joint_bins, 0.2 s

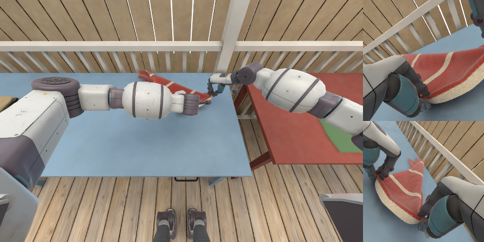R joints 66 53 -69 97 75 -39 -12, 713 -185 896, 9 10 -99, 65 75 13, 0, tips 19 45 153, 30 64 155, 5 64 155. L joints 80 26 -100 107 21 -93 111, 639 1 853, 13 5 -99, -92 -37 -14, 0, tips 21 -44 154, 31 -64 155, 6 -61 155. Torso joints 539. Base. Head 0 58. Camera 135 0 1503, 53 0 -85, 0 -100 0

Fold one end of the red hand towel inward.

128 131 132 135 117 132 145 0 128 128 128 128 128 128 128 128 128 135 135 128 137 128 130 121 0 128 128 128 128 128 128 128 128 128 128 128 128 128 128 128
